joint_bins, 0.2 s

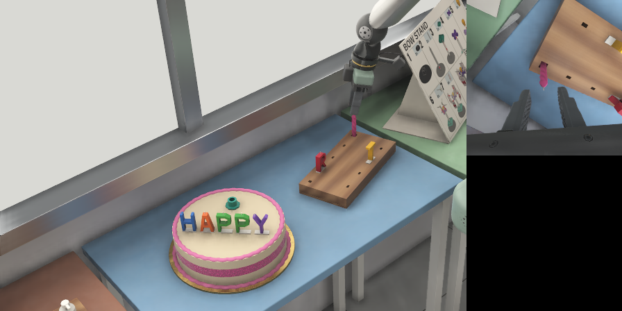R joints 15 32 26 113 -12 30 -34, 537 84 903, 13 16 -98, -77 64 0, 35. Torso joints 523. Camera -624 1233 1882, 69 -45 -56, -60 -80 -10

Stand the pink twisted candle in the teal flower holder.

124 135 123 129 124 119 130 80 128
